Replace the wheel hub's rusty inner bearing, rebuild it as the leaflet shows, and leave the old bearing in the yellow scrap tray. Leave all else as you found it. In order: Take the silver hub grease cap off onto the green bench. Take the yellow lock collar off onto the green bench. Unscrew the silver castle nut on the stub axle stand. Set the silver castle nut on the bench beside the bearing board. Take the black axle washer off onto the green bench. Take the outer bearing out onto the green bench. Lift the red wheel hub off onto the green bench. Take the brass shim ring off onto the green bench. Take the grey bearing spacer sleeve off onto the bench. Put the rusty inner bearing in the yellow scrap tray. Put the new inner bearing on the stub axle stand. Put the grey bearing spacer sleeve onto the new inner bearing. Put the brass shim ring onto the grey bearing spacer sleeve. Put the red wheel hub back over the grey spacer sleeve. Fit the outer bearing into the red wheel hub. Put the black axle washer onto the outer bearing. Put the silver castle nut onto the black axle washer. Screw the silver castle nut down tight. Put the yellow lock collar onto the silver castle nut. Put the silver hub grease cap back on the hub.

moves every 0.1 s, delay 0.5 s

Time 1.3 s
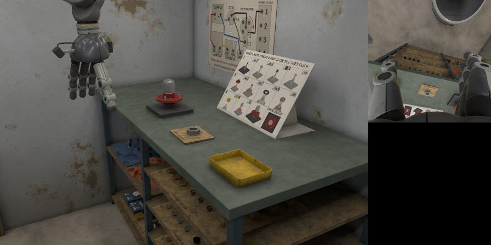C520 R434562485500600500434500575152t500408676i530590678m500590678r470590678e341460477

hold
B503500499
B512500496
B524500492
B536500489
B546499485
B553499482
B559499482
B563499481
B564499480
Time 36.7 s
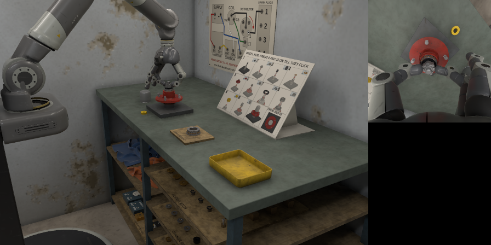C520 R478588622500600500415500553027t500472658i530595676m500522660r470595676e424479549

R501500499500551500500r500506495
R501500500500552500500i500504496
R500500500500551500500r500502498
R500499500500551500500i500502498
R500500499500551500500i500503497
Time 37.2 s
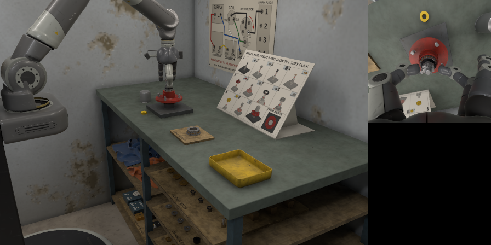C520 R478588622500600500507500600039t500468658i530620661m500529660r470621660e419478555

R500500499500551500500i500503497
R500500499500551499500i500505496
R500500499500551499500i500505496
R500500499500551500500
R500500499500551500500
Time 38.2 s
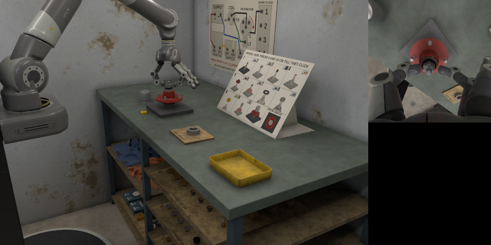C520 R479588621500600500593500462037t500468658i530624657m500529660r470624657e410478564

R499500500500552500500
R499500501499552500500
R499500501499551500500
R500500500500547499500
R500500499500529499500
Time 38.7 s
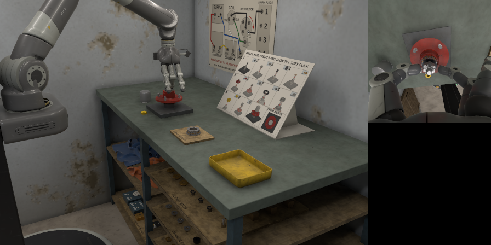C520 R478588621500600500509501400037t500468658i530625657m500529660r470625657e403479571

hold
hold
hold
Rt500504500m500496500
R500500500500500500500t500505500m500495500
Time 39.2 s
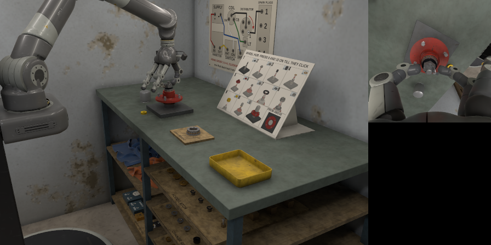C520 R478588621500600500431500428037t500468658i530625657m500529660r470625657e397482577

Rm500495500
Rt500504500m500495500
Rm500495500
Rt500503500m500495500
Rt500498500m500499500
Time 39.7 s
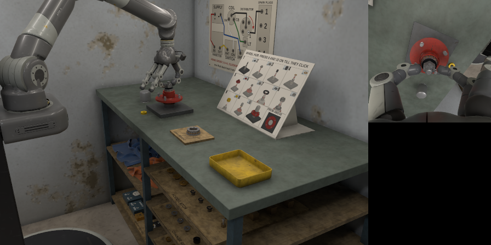C520 R478588621500600500431500428032t500471658i530625657m500526660r470625657e397482578

Rt500501499i500498502m500496498r500498502
Rt500505497i500494505m500491495r500493506
Rt500508496i500493506m500487493r500493506
R500499501500496500500i500493506m500488494r500492506
R500499500500478500500t500508497i500492506m500487494r500492506
R501499500500458500500i500492506r500492506
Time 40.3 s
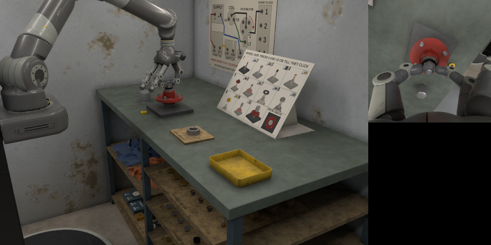C520 R478588621500600500431500428024t500473658i530625657m500521660r470624657e397482578

R501499500500449500500i500492506r500492505
R501499500500447500500i500492505r500492505
R501500500500448501500i500494504r500492505
R501500500500448501500i500497502r500492505
R501499500500448500500i500497502r500492504
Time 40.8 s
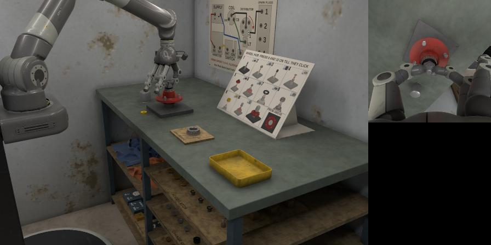C520 R478588621500600500458500409021t500476657i530613666m500520659r470612667e399481575

R501500501500448500500i500498501
R501500501500448500500
R501500501500447501500r500497501
R501500501500447501500i500498501r500497501
R500500501500448501500
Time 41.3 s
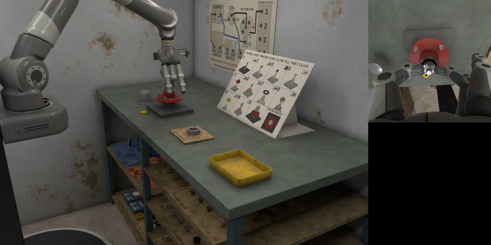C520 R479588621500600500555500416021t500476657i530606672m500520659r470600674e405478568

R500500501500448500500
R500500502500448500500i500498501
R500500502500448501500
R500500501500448501500
R499500501500448500500i500498501
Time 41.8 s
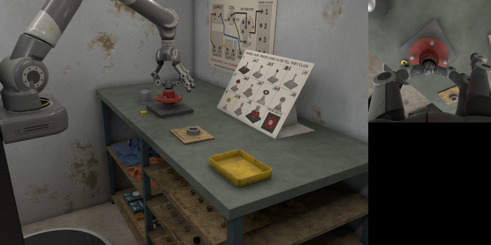C520 R479588621500600500600500502020t500476657i530603673m500519659r470595676e411478562

R499500501500448500500
R499500501500448500500
R499500501499448500500
R499500500499448500500
R499500500500448501500
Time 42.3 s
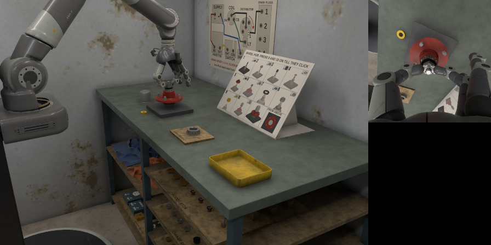C520 R479588622500600500560499580020t500475658i530601674m500519659r470594676e415477558

R499500500500448501500
R499500500499448500500
R499500500499448500500
R500500500500452500500
R500500500500470500500
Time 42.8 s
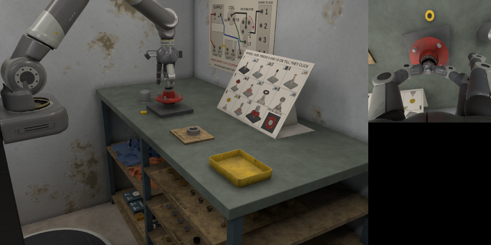C520 R478588622500600501456500590020t500475658i530600675m500519659r470594676e421478552

R500500500500490500500
hold
hold
R500501500500502500500t500504498m500494498
R500501500500503500500t500499500m500499500
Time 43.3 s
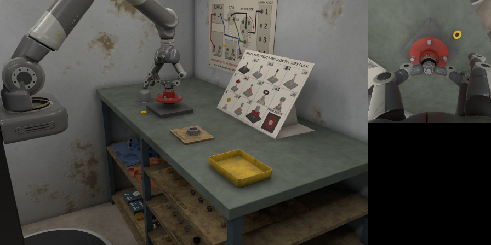C520 R478588622500600500403500525020t500475658i530600675m500519659r470594676e425479548

R500500500499505500500t500498500m500501500
R500500500499510500500t500497500m500503500
R500501501500527500500t500496500m500504500
R500500501500543500500t500493501i500507496m500508500r500509496
R500500500500550500500t500495500i500515491r500519490
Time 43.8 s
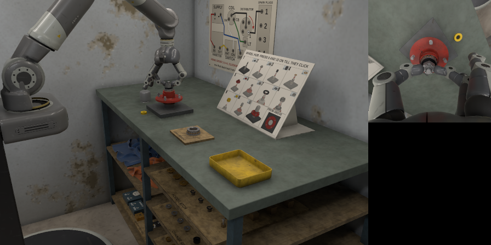C520 R478588622500600501403500525022t500475658i530600675m500519660r470594676e425479548

R500500500500552500500t500498500i500515490r500520488
R501500500500552500500i500512491r500516489
R501500500500551500500t500501500r500512490
R501500500500551500500i500507494r500509493
R501500500500551500500
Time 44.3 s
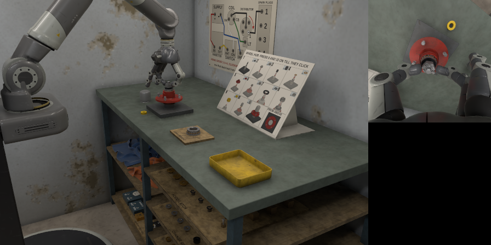C520 R478588622500600500434500575035t500468658i530607671m500527660r470603672e422478551

R501500500500552500500r500503498
R500500499500551500500
R500499499500551500500i500506495
R500499499500551499500
R500500500500551499500
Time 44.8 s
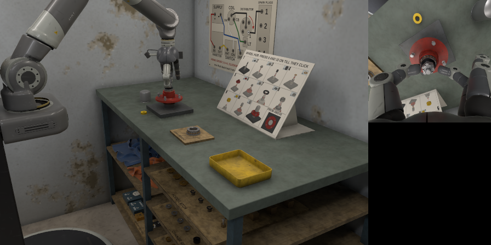C520 R479588622500600500527500596037t500469658i530614666m500529660r470624658e418478556

R500500499500551500500i500506495
R500500499500551500500
R500500499500551500500
R499500499500551500500i500505496
R500500499500551500500i500505496
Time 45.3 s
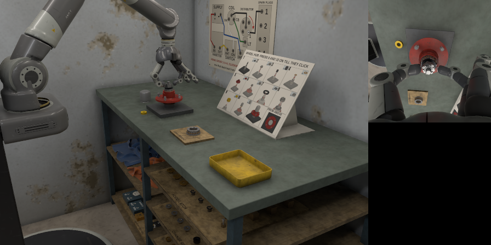C520 R479588622500600500592500539037t500469658i530615665m500529660r470625657e414477560

R500500500500551500500i500505496
R499500500500551500500i500505496
R499500499500551499500
R499500499500551499500
R499500500500551500500
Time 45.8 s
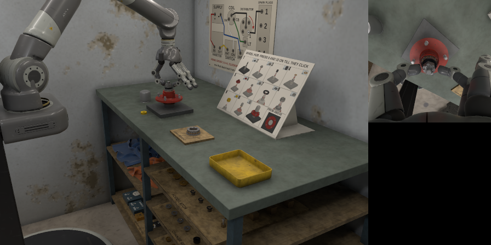C520 R479588621500600500583500445037t500469658i530619662m500529660r470624657e409478565

R499500501500551500500
R500500501500551500500
R500500500499548500500
R500500500499529500500
R500501500500510500500
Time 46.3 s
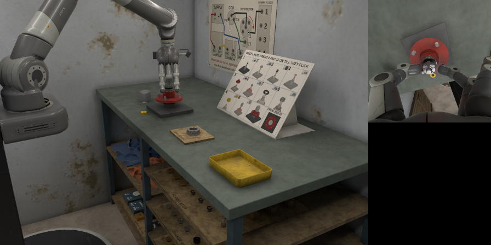C520 R478588621500600501490501401037t500469658i530624657m500529660r470624657e402480572

R500500499
hold
Rt500504500m500496500
Rt500505500m500495500
hold
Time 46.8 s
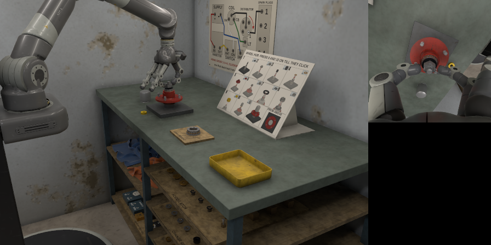C520 R478588621500600500430500428037t500469658i530625657m500529660r470624657e398482577

Rt500503500m500495500
Rt500503500m500495500
Rt500503500m500495500
Rt500499500m500499500
Rt500501499i500498502m500496498r500499501
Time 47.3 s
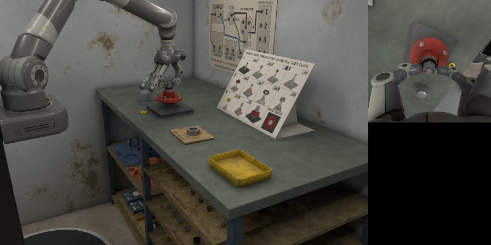C520 R478588621500600500431500428029t500473658i530625657m500525660r470624657e398482577

Rt500504497i500494505m500491495r500495504
Rt500508496i500493506m500487493r500491507
R500500500500496500500i500492506r500492506
R500499500500477500500t500508497i500492506m500488495r500492506
R501499500500458500500i500492506r500492505
R501500500500449500500i500492505m500487495r500492505
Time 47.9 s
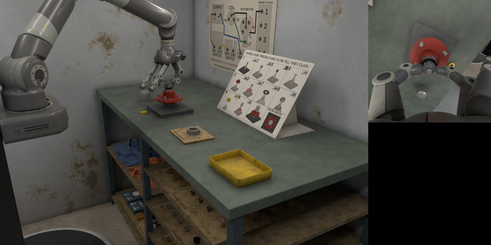C520 R478588621500600500431500428023t500474658i530623659m500520659r470623659e398482577

R501500500500448500500i500492505r500492505
R501500500500448500500i500492505r500492505
R501500500500447500500i500492505r500492505
R501500501500447500500i500493504r500492504
R501500501500448501500
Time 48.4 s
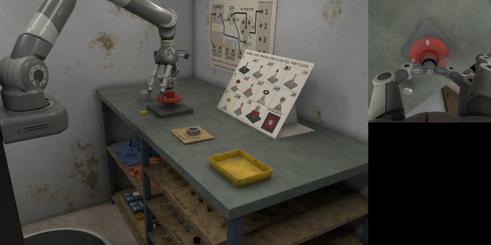C520 R478588621500600500468500405021t500476657i530612667m500520659r470610668e400481575

R501500501500448501500r500496502
R501500501500448500500i500498501r500497501
R500500501501448500500
R500500501500448501500
R500500502500448501500
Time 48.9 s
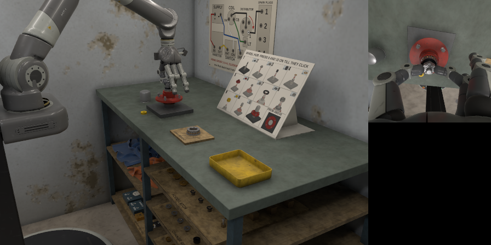C520 R479588621500600500571500429020t500476657i530599675m500520660r470598675e407478567

R500500502500448500500
R500500501500448500500
R500500501500448501500
R499500501499448501500
R499500501500448500500
